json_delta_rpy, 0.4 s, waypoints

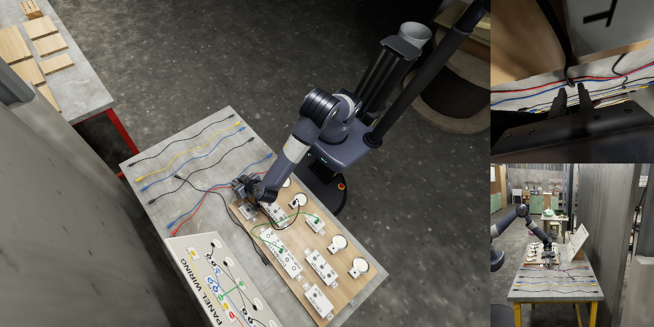R 569 -58 29, 7 -70 -71, 100 10 0, 23. Base. Camera 841 326 1008, -32 -39 -87, -80 60 3

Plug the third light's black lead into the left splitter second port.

{"arm": {"position": {"x": 0.8, "y": 0.5, "z": -10.7}, "rotation": {"roll": 0.0, "pitch": -0.1, "yaw": 0.0}}, "base": {"forward": 0.0, "left": -0.2, "turn_left": 0.0}}
